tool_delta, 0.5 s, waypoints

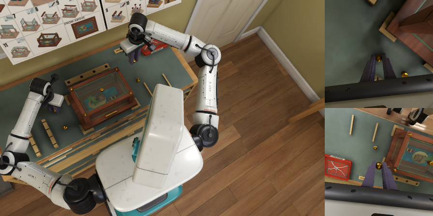R 37 1017 623, 0 100 0, -77 0 -64, 19. L -324 1205 423, 0 100 0, 97 0 -23, 19. Base. Camera 1237, 16 92 35, 99 -17 0

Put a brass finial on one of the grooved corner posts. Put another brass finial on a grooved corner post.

R483535500500500493482 L500500486500500500481 B500500500
